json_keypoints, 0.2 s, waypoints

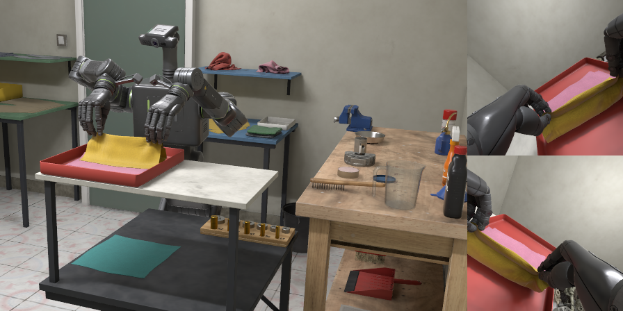R 713 12 404, 28 10 -95, 96 -6 28, 0, tips 14 41 125, 22 50 126, 3 50 125, -13 47 122, -28 49 109. L 734 189 402, 23 -16 -96, -96 14 -26, 0, tips 16 -45 122, 22 -57 125, 4 -54 124, -12 -52 122, -28 -54 110. Base. Camera 2230 745 767, -95 -20 -25, -22 98 3
{"right": {"points": [678.7, -0.2, 518.8, 703.3, 12.4, 401.6, 722.4, 11.2, 407.2], "thumb": [13.8, 41.3, 124.8], "index": [22.0, 50.1, 125.6], "middle": [3.5, 49.9, 125.3], "ring": [-12.7, 47.3, 121.9], "little": [-27.9, 49.4, 109.3]}, "left": {"points": [705.7, 208.3, 517.2, 724.3, 190.6, 399.6, 743.4, 187.8, 404.7], "thumb": [15.7, -44.8, 121.6], "index": [21.6, -57.4, 125.4], "middle": [4.2, -54.4, 123.7], "ring": [-12.3, -51.8, 121.9], "little": [-27.7, -53.8, 109.5]}, "base": [0.0, 0.0, 0.000]}

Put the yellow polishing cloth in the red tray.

{"right": {"points": [686.7, -1.7, 530.1, 708.9, 11.4, 412.4, 728.6, 10.2, 417.8], "thumb": [18.4, 71.8, 110.0], "index": [18.8, 31.3, 117.7], "middle": [4.7, 41.7, 120.5], "ring": [-12.7, 47.5, 121.9], "little": [-27.9, 49.3, 109.4]}, "left": {"points": [710.9, 207.4, 529.0, 728.3, 189.9, 411.2, 747.5, 187.1, 416.1], "thumb": [18.1, -63.9, 112.2], "index": [20.5, -42.9, 119.8], "middle": [4.3, -51.0, 122.3], "ring": [-12.3, -51.7, 121.9], "little": [-27.7, -53.7, 109.5]}}
